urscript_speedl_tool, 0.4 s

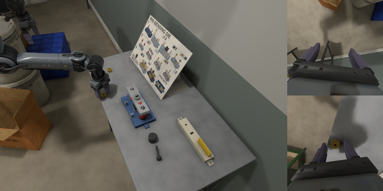R -228 794 692, 0 100 0, 58 0 81, 54. L -688 665 1047, 0 100 0, -3 0 100, 94. Base. Camera 818, 0 76 65, 100 1 0

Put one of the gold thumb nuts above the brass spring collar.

speedl(in_tool([-0.001, 0.001, 0.017, 0.00, 0.00, 0.00]), a=5) # right
rq_move(155) # right
speedl(in_tool([0.000, 0.000, 0.000, 0.00, 0.00, 0.00]), a=5) # left
rq_move(0) # left
set_base([0.000, 0.000, 0.000])
